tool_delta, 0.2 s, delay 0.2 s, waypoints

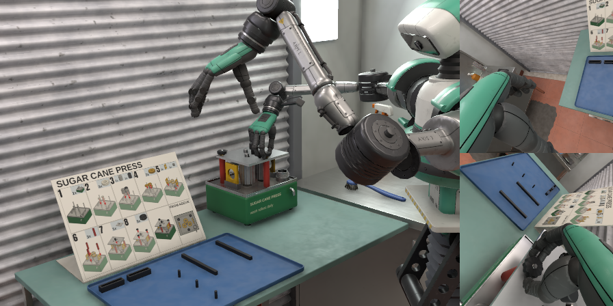R 101 510 1844, -1 100 1, -61 0 -79, 31, tips 14 23 124, 24 70 125, 6 69 125, -10 40 64, -21 39 57. L -17 212 1113, 0 100 0, 100 0 -7, 96, tips 15 12 123, 21 -106 124, 4 -106 125, -13 -107 122, -28 -104 102. Base. Camera 739, -1 26 96, 100 4 0

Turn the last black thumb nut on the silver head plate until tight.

R498501500500500448480t501508499i500496500m500495500r500500502l500499501 L500499500500500500500 B500500500
